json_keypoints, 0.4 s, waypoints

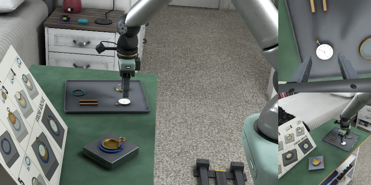R 507 -223 56, 0 1 -100, 14 -99 -1, 51. Base. Camera 441 1099 708, 1 -90 -45, -100 -5 6
{"arm": {"points": [507.7, -223.6, 176.4, 502.4, -187.6, 56.6, 512.4, -258.2, 56.1]}, "base": [0.0, 0.0, 0.000]}

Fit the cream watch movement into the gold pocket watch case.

{"arm": {"points": [507.6, -223.0, 142.4, 502.4, -187.4, 22.5, 512.6, -258.0, 22.3]}}
